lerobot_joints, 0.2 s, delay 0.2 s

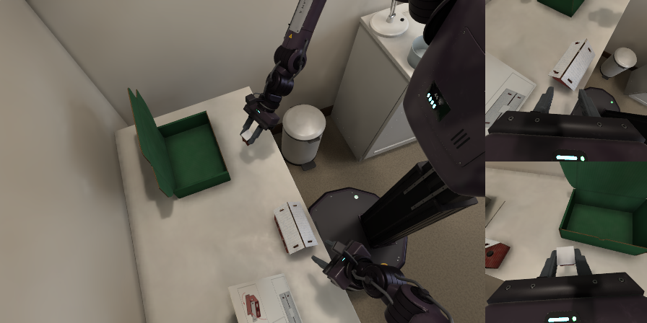R joints 65 75 -120 107 5 -12 -107, 454 -285 162, 59 31 -74, 47 -88 0, 32. L joints 60 65 -122 121 -1 -22 -125, 324 125 153, 33 -48 -81, -83 -56 0, 49. Torso joints 936. Base. Camera 494 212 994, -1 -44 -90, -98 19 -9
{"right_j1.pos": 65.1, "right_j2.pos": 75.1, "right_j3.pos": -120.0, "right_j4.pos": 106.8, "right_j5.pos": 4.9, "right_j6.pos": -11.9, "right_j7.pos": -106.6, "right_grip.pos": 29, "left_j1.pos": 60.0, "left_j2.pos": 65.5, "left_j3.pos": -122.0, "left_j4.pos": 121.0, "left_j5.pos": -1.0, "left_j6.pos": -22.1, "left_j7.pos": -124.8, "left_grip.pos": 44, "t1.pos": 936.5, "forward.pos": 0.0, "left.pos": 0.0, "turn_left.pos": 0.0}

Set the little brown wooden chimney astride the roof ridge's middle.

{"right_j1.pos": 69.8, "right_j2.pos": 70.1, "right_j3.pos": -122.7, "right_j4.pos": 110.3, "right_j5.pos": -0.5, "right_j6.pos": -8.3, "right_j7.pos": -114.9, "right_grip.pos": 24, "left_j1.pos": 60.0, "left_j2.pos": 65.4, "left_j3.pos": -122.0, "left_j4.pos": 120.9, "left_j5.pos": -0.9, "left_j6.pos": -22.1, "left_j7.pos": -124.9, "left_grip.pos": 44, "t1.pos": 937.0, "forward.pos": 0.1, "left.pos": 0.0, "turn_left.pos": 0.0}
